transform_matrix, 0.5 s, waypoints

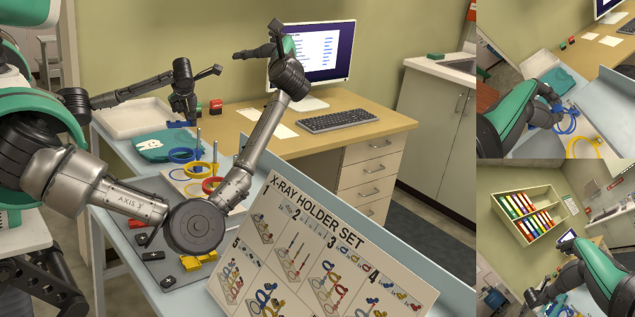R 559 -81 1354, -13 98 -16, 94 18 28, 96, tips 15 -12 123, 21 106 124, 4 106 125, -13 107 122, -28 104 102. L 585 249 1041, 24 -5 -97, -22 -97 0, 13, tips 14 -32 125, 23 -60 126, 6 -61 126, -11 -43 56, -22 -42 51. Base. Camera -86 -959 1614, 52 73 -45, 84 -54 8
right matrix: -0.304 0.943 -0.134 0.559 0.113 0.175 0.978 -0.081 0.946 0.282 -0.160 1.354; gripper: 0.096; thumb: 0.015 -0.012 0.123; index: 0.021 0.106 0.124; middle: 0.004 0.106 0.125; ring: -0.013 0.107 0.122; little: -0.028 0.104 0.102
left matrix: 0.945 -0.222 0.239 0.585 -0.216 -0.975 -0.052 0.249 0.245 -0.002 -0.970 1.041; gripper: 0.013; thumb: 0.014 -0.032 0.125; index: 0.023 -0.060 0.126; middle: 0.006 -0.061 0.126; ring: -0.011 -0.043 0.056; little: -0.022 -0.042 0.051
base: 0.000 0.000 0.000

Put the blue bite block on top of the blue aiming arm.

right matrix: -0.304 0.943 -0.135 0.559 0.112 0.176 0.978 -0.081 0.946 0.282 -0.159 1.354
left matrix: 0.966 -0.007 0.258 0.618 -0.006 -1.000 -0.003 0.266 0.258 0.002 -0.966 1.031; gripper: 0.000; thumb: 0.017 -0.058 0.115; index: 0.021 -0.045 0.121; middle: 0.005 -0.048 0.120
base: 0.000 0.000 0.001
